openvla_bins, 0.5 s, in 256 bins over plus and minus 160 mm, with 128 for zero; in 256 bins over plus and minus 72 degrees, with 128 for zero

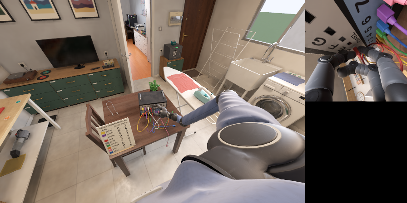R -13 76 1139, -89 -30 35, -27 95 12, 0, tips 0 -11 168, 15 13 176, -15 -25 119. Base. Camera 1738, 0 -72 -69

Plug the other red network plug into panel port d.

128 128 128 128 128 128 9 128 114 127 128 138 133 128 128 128 128 128 128
